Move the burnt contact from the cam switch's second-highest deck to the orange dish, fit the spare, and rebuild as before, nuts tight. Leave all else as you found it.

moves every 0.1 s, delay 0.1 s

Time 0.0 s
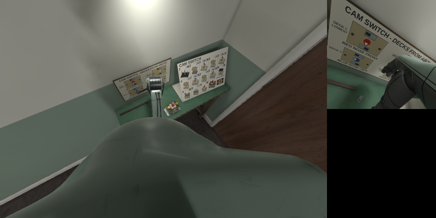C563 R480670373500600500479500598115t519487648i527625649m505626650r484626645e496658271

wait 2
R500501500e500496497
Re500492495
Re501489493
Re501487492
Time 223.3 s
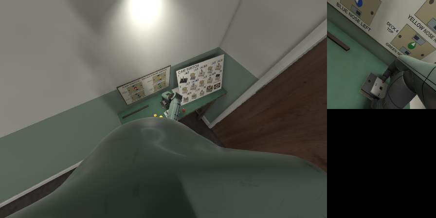C563 R507733387500600500451500587034t520519648i519593650m508553584r487548574e507654282

R502482495500493500500m500500496r500501497
R505479492500491500500
R507476488499489500500i501488499m500500497r500501497
R509476485499488501500
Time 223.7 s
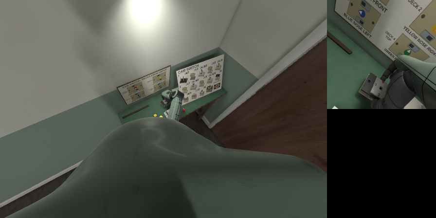C563 R508725385501600501443500582034t519519648i520593650m508553579r487549571e508655280

R510478484499488501500m500501498r500501498
R510479482499488500500
R511480481499488500500i501487498m500501499r500502499
R512482480499488500500
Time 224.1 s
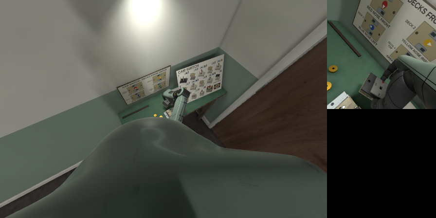C563 R512715378500600501429500570035t519520648i520593650m508554576r487550568e509655278

R512483479499488500500
R512485478499488500500
R513489478499488500500
R511495481499490501500
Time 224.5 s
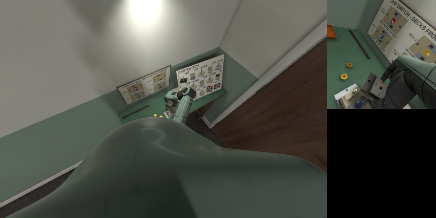C563 R517708368500600501417500556035t519520648i520593650m508554576r487552567e511656276

R508501486499492501500
R506506491499494500500
R503507496499496500500
R501504499
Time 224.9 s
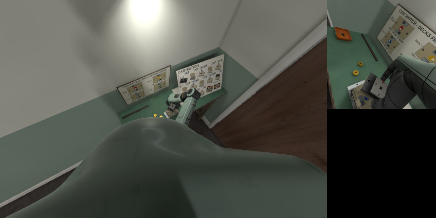C563 R521708362500600501410499545035t520520648i520593650m508554576r487552567e513656275

hold
hold
R500501500500501499500
R500503500500503499500
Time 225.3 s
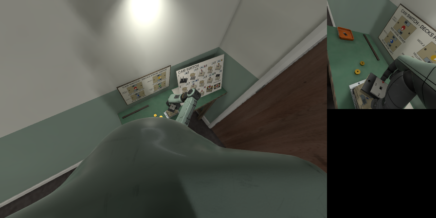C563 R521709361500600500410500543035t520520648i520593650m508554576r487552567e513656276

R500503499500505500500
R501503499500505500500
R501504500500504500500
R500506500500503500500
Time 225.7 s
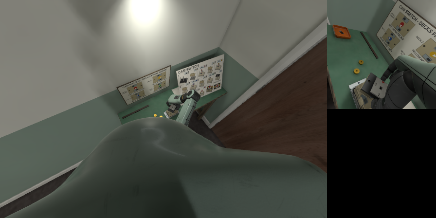C563 R522710361500600500413500549035t520520648i520593650m508554576r487552567e513656274

R500506499
R500506499
R500505500
R500504500
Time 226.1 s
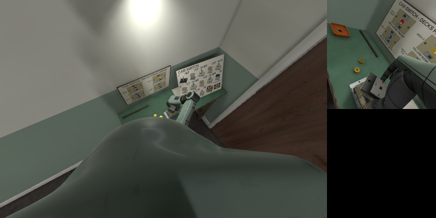C563 R522713361500600500414500551035t520520648i520593650m508554576r487552567e512656273

R500502500
hold
hold
hold
hold
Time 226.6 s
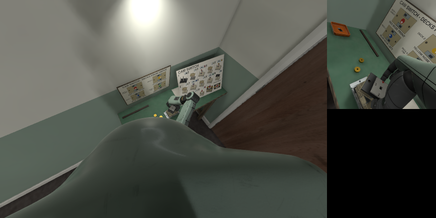C563 R522714361500600500414500551035t520520648i520593650m508554576r487552567e512656273

R500499500500506500500t501516498i501485498
R500499500500512500500t501522497i502479497
R500500500500515500500i503478496
R500500500501518500500t501523496i503477496
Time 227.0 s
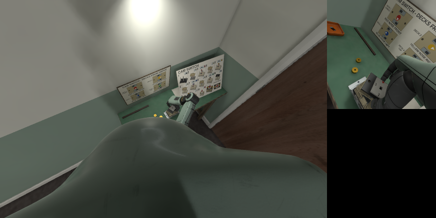C563 R522714361500600500421500561034t519520649i519593650m508554576r487552567e511657271

R500500500501519500500t502522496i503478496
R500500499500518500500
R500500499500516500500
R500500500500513500500
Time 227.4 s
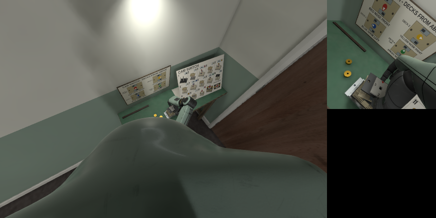C563 R522714361500600500441500581031t519522649i520591650m508554576r487552567e507659263

R500500500500509500500
R500501500501505499500
R500502499
R500504499500500500500
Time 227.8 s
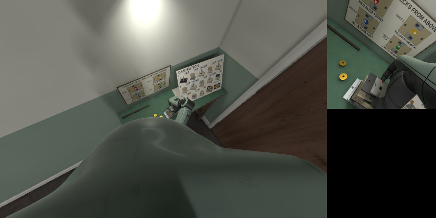C563 R522714361500600500451500587031t519522649i520591650m508554576r487552567e505660259

R500506500
R500506500
R500506500
Rt501520495i502478495
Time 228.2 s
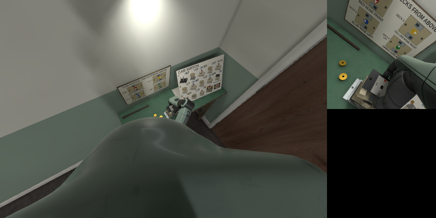C563 R522715362500600501451499587026t520526648i520588650m508554576r487552567e505660260

hold
hold
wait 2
R502504499
hold
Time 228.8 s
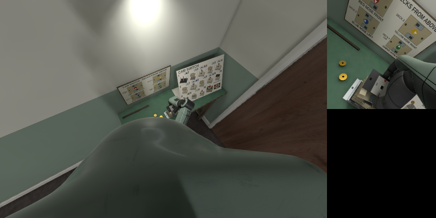C563 R522715362500600500451500587026t519526648i520588650m508554576r487552567e505660260

R502504499500499500500
R501504499
hold
R501504499500501500500
R500504498
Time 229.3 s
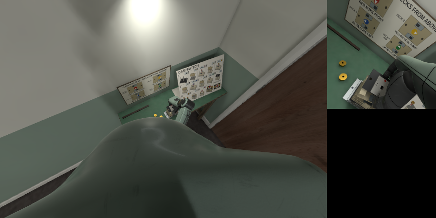C563 R522715362500600501451499587026t519526648i520588650m508554576r487552567e505660260

hold
R500504498499500500500
hold
R501504497500499500500
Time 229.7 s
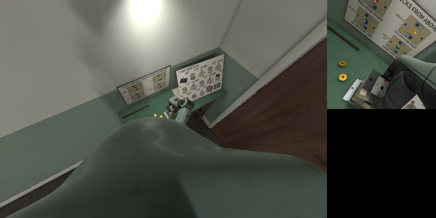C563 R521715362500600500452500588026t518526648i519588650m508554576r487552567e505660259

hold
R501504497500498500500
R502504497
R502504498499500500500
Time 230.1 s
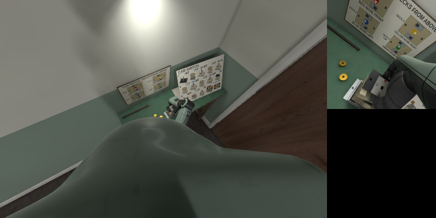C563 R522715362500600501450499587026t519526648i519588650m508554576r487552567e505660259

R502504498499501499500
R502504498499501499500
R502504499
R502504500500500500500
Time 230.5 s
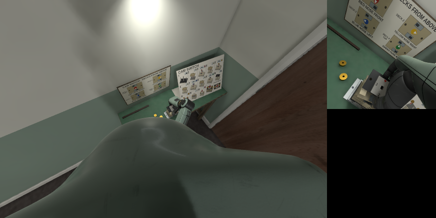C563 R522715361500600500452500587026t519526648i519588650m508554576r487552567e505660259

hold
hold
R501505499
R500505499
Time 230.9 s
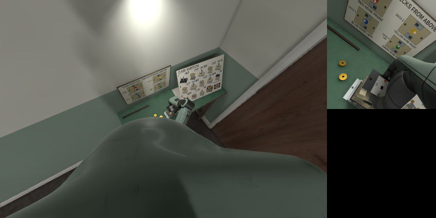C563 R522715362500600501452499588026t519526648i520588650m508554576r487552567e505660259

R501505499499499500500
hold
R501505498
hold
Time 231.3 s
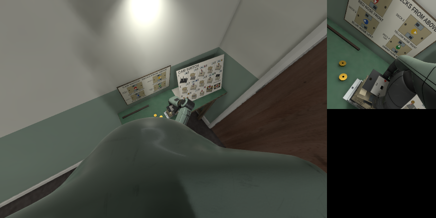C563 R522715362500600500451500587026t519526648i519588650m508554576r487552567e505660260

hold
R502505499
R503504499
R503504499500499500500
R502504500
R501504500
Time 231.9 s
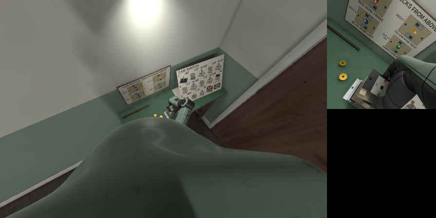C563 R522715362500600500451500587026t520526648i520588650m508554576r487552567e505660260

R500504500
R500504499
R500504498500501500500
hold
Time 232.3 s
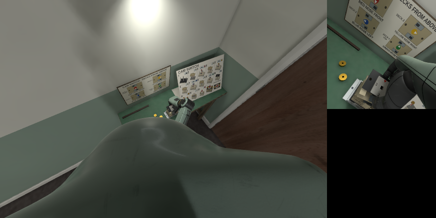C563 R521715362500600500451500587027t519525648i520588650m508554576r487552567e505660260

R499504497
hold
R500504497
R501504496499498500500
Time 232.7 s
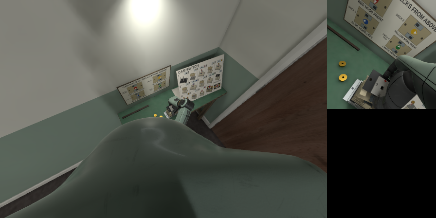C563 R521715362500600501452499588026t518526648i519588650m508554576r487552567e505660259

hold
R502504497
R502504497500500500500
R502504498
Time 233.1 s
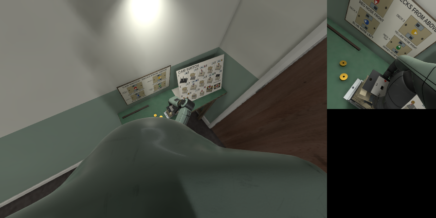C563 R522715361500600500451500587026t519526648i519588649m508554576r487552567e505660259

R502504498499501500500
R502505499
R502505500
R502504500
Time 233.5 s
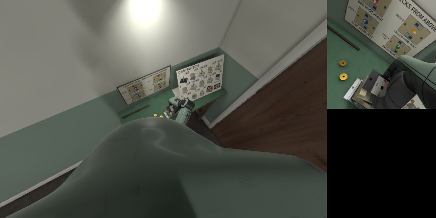C563 R522715361500600500452500588026t519525648i519588650m508554576r487552567e505660259

R502505500500499499500
R501505500
R500505499
hold
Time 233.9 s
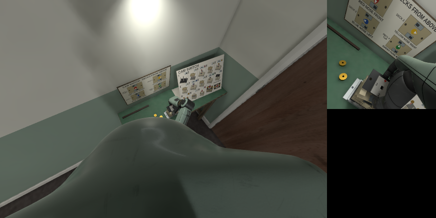C563 R522715362500600500451500587027t519525648i520588650m508554576r487552567e505660260

R501505498
hold
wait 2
R503505499
R504504500
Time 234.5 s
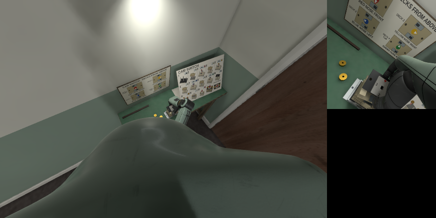C563 R522715362500600500451500587026t519525648i519588650m508554576r487552567e505660259

R503504500500499500500
R502504501
R501504501
R500504500
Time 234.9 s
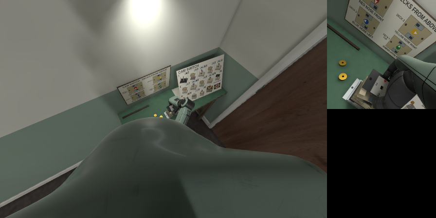C563 R522715362500600500451500587027t520525648i520588650m508554576r487552567e505660260

R500504499500501500500
R499504499
R499504498
R499504497
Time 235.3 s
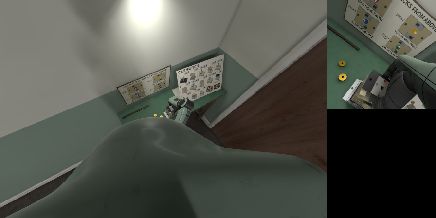C563 R521715362500600501452500587027t518525648i519587649m508554576r487552567e505660260

R500504497
R500504496
R501504496499499500500
R502504496499498500500
